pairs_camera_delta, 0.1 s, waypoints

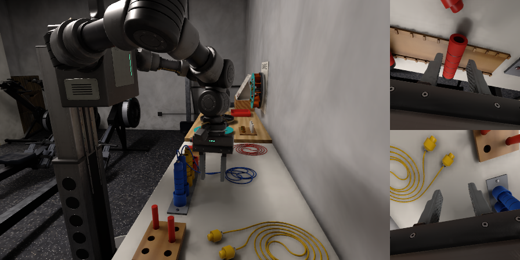R 51 132 639, -1 99 14, -97 -4 23, 46. L 59 65 1297, -31 90 30, -15 27 -95, 42. Base. Camera 474, -2 -96 -26

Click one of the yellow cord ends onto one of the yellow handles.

R: position x=+20 y=+53 z=-41 rotation rx=-1.5 ry=+20.4 rz=+6.2 | L: position x=+0 y=+0 z=+0 rotation rx=-0.4 ry=+0.3 rz=-0.1 | base forward=+0 left=+0 turn_left=+0.0
